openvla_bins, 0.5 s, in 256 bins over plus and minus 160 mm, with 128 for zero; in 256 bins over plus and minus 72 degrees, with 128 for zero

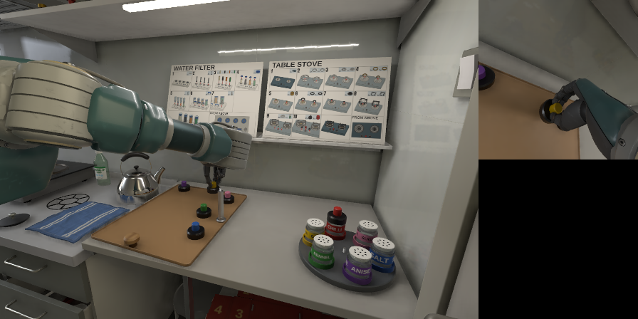R -113 103 1008, 0 96 27, 57 -22 80, 16, tips 15 32 124, 24 63 125, 6 63 125, -10 40 60, -21 41 54. Base. Camera 1303, 0 -96 -27

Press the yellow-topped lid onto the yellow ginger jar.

189 117 64 128 149 134 3 129 134 126 128 125 128 127 125 127 128 129 126 127 129 126 128 128 128
